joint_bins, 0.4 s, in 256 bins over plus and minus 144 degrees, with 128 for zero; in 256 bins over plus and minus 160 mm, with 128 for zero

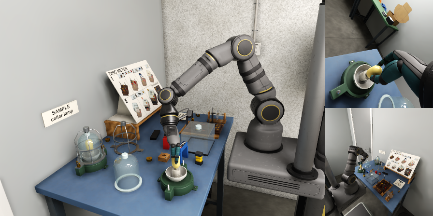R joints -15 19 18 108 38 56 -106, 336 288 112, 0 0 -100, -42 91 0, 15, tips 12 19 104, 13 56 105, 5 37 53. Torso joints 538. Base. Camera 89 897 532, 40 -85 -33, -91 -40 -6

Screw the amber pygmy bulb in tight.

124 118 128 140 131 105 156 0 128 128 128 128 128 128 128 128 128 128 128 128 128
